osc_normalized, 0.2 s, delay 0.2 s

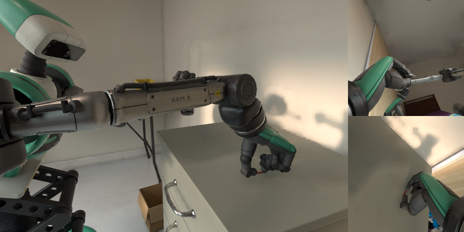R 620 -421 7, -1 0 -100, 100 5 -1, 7, tips 18 31 106, 18 62 108, 7 43 69, -9 41 62, -21 40 56. L 510 -208 168, -50 -86 -5, -9 11 -99, 0, tips 15 -39 124, 25 -52 126, 6 -55 125, -9 -41 61, -21 -40 55. Camera 327 -725 263, 30 91 -30, 95 -32 -2

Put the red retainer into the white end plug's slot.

[-0.004, 0.008, 0.124, 0.002, 0.000, 0.029, 0.88, 0.000, 0.000, 0.000, 0.000, -0.007, -0.007, 0.000, 0.000, 0.000, 0.000, 0.000, 0.000, 0.000, 0.000, 0.000, 0.003, -0.003, -0.001, 0.000, 0.000, 0.000, 1.00, 0.000, 0.000, 0.000, 0.000, 0.000, 0.000, 0.000, 0.000, 0.000, 0.000, 0.000, 0.000, 0.000, 0.000, 0.000]
